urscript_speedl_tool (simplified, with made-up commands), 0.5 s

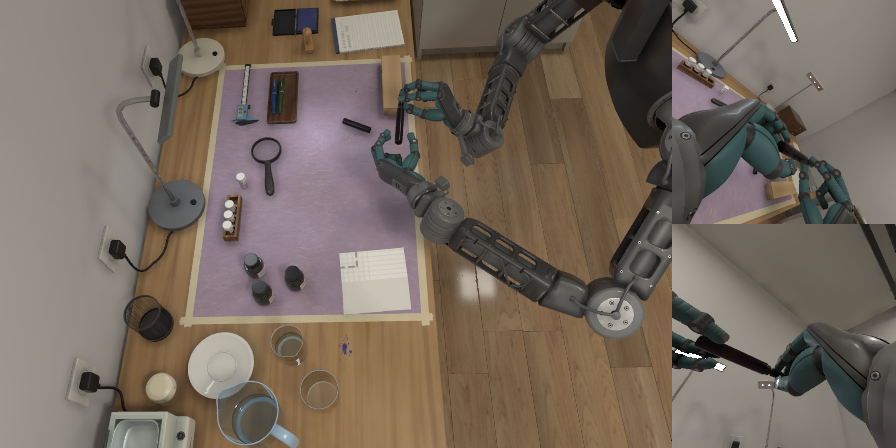R 89 988 837, -98 0 18, 4 -98 21, 8, tips 15 34 124, 23 54 126, 6 58 124, -10 43 56. L 71 989 733, 15 2 99, 99 -7 -15, 35, tips 15 -22 124, 24 -72 125, 7 -72 125, -10 -40 66. Base. Camera 1243, -6 88 47, 100 7 0

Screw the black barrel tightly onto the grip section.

right: speedl(in_tool([0.000, 0.000, 0.000, 0.00, 0.00, 0.00]), a=5)
right: rq_move(255)
right: set_thumb([0.000, 0.000, 0.000])
right: set_index([0.000, 0.000, 0.000])
right: set_middle([0.000, 0.000, 0.000])
right: set_ring([0.000, 0.000, 0.000])
left: speedl(in_tool([0.001, 0.000, 0.000, -0.01, 0.01, -1.73]), a=5)
left: rq_move(161)
left: set_thumb([0.000, 0.000, 0.000])
left: set_index([0.000, 0.000, 0.000])
left: set_middle([0.000, 0.000, 0.000])
left: set_ring([0.000, 0.000, 0.000])
set_base([0.000, 0.000, 0.000])
